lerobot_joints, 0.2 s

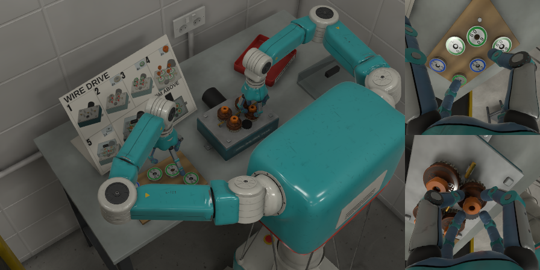R joints 85 36 -68 115 -90 93 113, 356 -66 119, 0 1 -100, -95 31 0, 36, tips 0 -24 123, 25 0 123, 0 25 123, -24 0 123. L joints 74 74 -60 122 -84 92 -30, 388 276 142, 0 0 -100, -9 -100 0, 60, tips 0 37 124, 93 0 111, 0 -36 123, -92 0 112. Torso joints 405. Base. Camera -376 769 1453, 46 -38 -80, -66 -75 -1
{"right_j1.pos": 84.8, "right_j2.pos": 36.5, "right_j3.pos": -67.8, "right_j4.pos": 115.0, "right_j5.pos": -89.5, "right_j6.pos": 93.2, "right_j7.pos": 113.0, "right_grip.pos": 28, "right_thumb_x.pos": 0.0, "right_thumb_y.pos": -24.5, "right_thumb_z.pos": 123.0, "right_index_x.pos": 24.8, "right_index_y.pos": 0.0, "right_index_z.pos": 122.7, "right_middle_x.pos": 0.0, "right_middle_y.pos": 24.8, "right_middle_z.pos": 123.4, "right_ring_x.pos": -24.4, "right_ring_y.pos": 0.0, "right_ring_z.pos": 122.8, "left_j1.pos": 73.7, "left_j2.pos": 73.6, "left_j3.pos": -60.1, "left_j4.pos": 122.3, "left_j5.pos": -83.6, "left_j6.pos": 91.9, "left_j7.pos": -29.9, "left_grip.pos": 48, "left_thumb_x.pos": 0.0, "left_thumb_y.pos": 37.1, "left_thumb_z.pos": 123.5, "left_index_x.pos": 93.2, "left_index_y.pos": 0.0, "left_index_z.pos": 111.3, "left_middle_x.pos": 0.0, "left_middle_y.pos": -36.5, "left_middle_z.pos": 123.4, "left_ring_x.pos": -92.1, "left_ring_y.pos": 0.0, "left_ring_z.pos": 112.1, "t1.pos": 405.3, "forward.pos": 0.0, "left.pos": 0.0, "turn_left.pos": 0.0}

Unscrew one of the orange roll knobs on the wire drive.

{"right_j1.pos": 84.9, "right_j2.pos": 36.5, "right_j3.pos": -67.8, "right_j4.pos": 115.0, "right_j5.pos": -89.6, "right_j6.pos": 93.2, "right_j7.pos": 140.0, "right_grip.pos": 29, "right_thumb_x.pos": 0.0, "right_thumb_y.pos": -25.2, "right_thumb_z.pos": 123.0, "right_index_x.pos": 24.9, "right_index_y.pos": 0.0, "right_index_z.pos": 122.6, "right_middle_x.pos": 0.0, "right_middle_y.pos": 24.9, "right_middle_z.pos": 123.4, "right_ring_x.pos": -24.5, "right_ring_y.pos": 0.0, "right_ring_z.pos": 122.7, "left_j1.pos": 73.7, "left_j2.pos": 73.6, "left_j3.pos": -60.1, "left_j4.pos": 122.3, "left_j5.pos": -83.6, "left_j6.pos": 91.9, "left_j7.pos": -29.9, "left_grip.pos": 48, "left_thumb_x.pos": 0.0, "left_thumb_y.pos": 37.1, "left_thumb_z.pos": 123.5, "left_index_x.pos": 96.1, "left_index_y.pos": 0.0, "left_index_z.pos": 108.4, "left_middle_x.pos": 0.0, "left_middle_y.pos": -36.8, "left_middle_z.pos": 123.5, "left_ring_x.pos": -95.9, "left_ring_y.pos": 0.0, "left_ring_z.pos": 108.3, "t1.pos": 405.3, "forward.pos": 0.0, "left.pos": 0.0, "turn_left.pos": 0.0}
